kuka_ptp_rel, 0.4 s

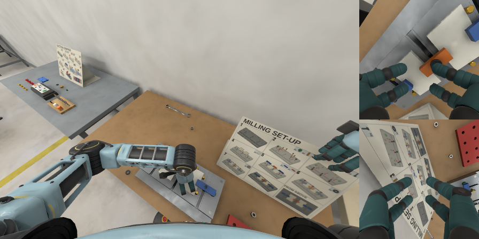R joints 100 114 -81 129 98 -107 -109, 270 -449 319, 0 0 -100, -57 82 0, 22, tips 19 -19 131, 19 19 131, -19 19 131, -19 -19 131. L joints 52 17 -88 116 -127 97 111, 274 -19 95, 0 0 -100, 97 26 0, 33, tips 19 25 109, 19 -24 109, -19 -24 109, -19 24 109. Torso joints 823. Base. Head 0 50. Camera 128 -3 669, 65 0 -76, 0 -100 0

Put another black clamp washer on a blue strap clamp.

R: PTP_REL {A1 0.05, A2 -0.02, A3 0.09, A4 0.22, A5 0.08, A6 -0.08, A7 0.24}
L: PTP_REL {A1 -0.02, A2 0.22, A3 0.00, A4 0.23, A5 -0.03, A6 -0.04, A7 0.00}
L: GRIP(32.9)
SET_base({forward -8.8, left -51.8, turn_left 10.75})
